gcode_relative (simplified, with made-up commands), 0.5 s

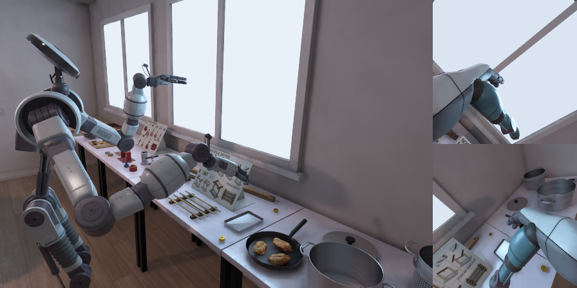R 765 -417 1102, 46 62 -64, 69 -70 -19, 119, tips 21 -23 147, 30 139 148, 6 139 149. L 713 247 1509, 76 -64 -9, -65 -76 -3, 119, tips 21 13 152, 30 -130 154, 6 -130 154. Base. Camera 201 -1510 1577, 39 88 -26, 92 -40 3

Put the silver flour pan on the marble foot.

T1 G91 G1 X53.6 Y2.0 Z-105.2 A-12.8 B13.1 C-10.4 S119.0
